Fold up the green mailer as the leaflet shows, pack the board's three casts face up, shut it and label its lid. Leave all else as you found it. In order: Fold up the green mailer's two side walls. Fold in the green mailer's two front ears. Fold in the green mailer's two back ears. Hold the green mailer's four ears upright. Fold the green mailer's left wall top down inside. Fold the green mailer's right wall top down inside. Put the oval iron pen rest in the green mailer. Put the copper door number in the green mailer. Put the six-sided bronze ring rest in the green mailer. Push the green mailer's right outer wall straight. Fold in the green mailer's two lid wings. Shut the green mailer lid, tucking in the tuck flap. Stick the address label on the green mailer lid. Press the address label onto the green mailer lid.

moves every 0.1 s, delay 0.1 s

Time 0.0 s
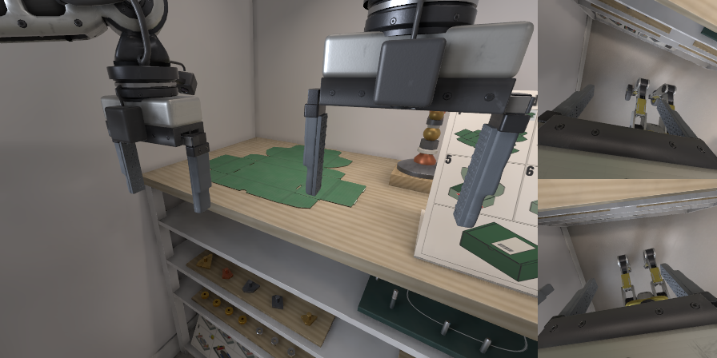C522 R526525298500600500590500457110e578483250 L467537323500600500590500457110e405492287 E526523

hold
R500499500 L500499500
R500495500e500495500 L500495500e500495500
R500489500e500489500 L500489500e500489500
R500484500e500484500 L500484500e500484500
R500481500e500481500 L500481500e500481500
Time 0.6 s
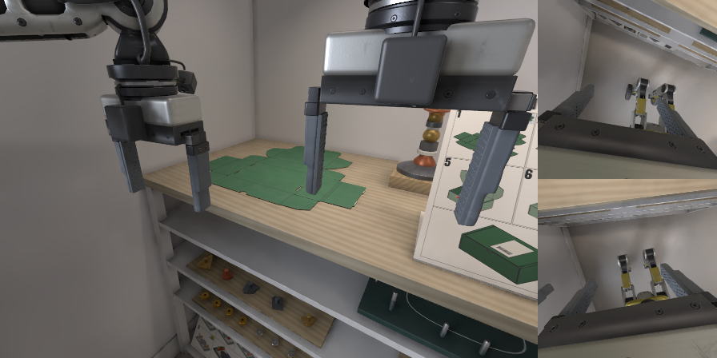C522 R526525298500600500590500457110e578483250 L467537323500600500590500457110e405492287 E526523

R500477500e499479500 L500476500e501478500
R500474500e498478500 L500473500e501477499
R500476500e499479500 L500476500e501478499
R500479500e500479500 L500480500e500479500
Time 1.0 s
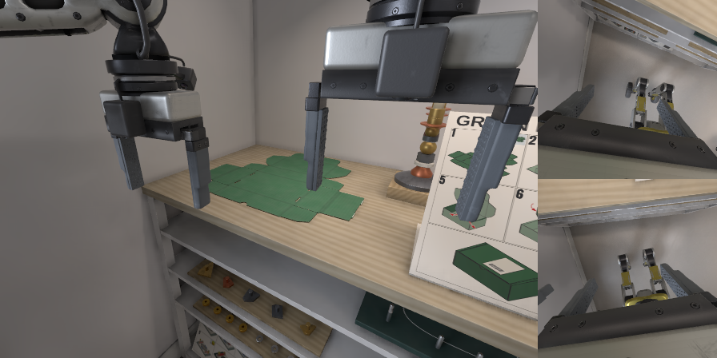C522 R526524298500600500590500457110e577483250 L467535323500600500590500457110e405491287 E526523

R500480500e500479500 L500481500e500479500
R500479500e500479500 L500480500e500479500
R500480500e500479500 L500480500e500480500
R500480500e500479500 L500479500e500480500
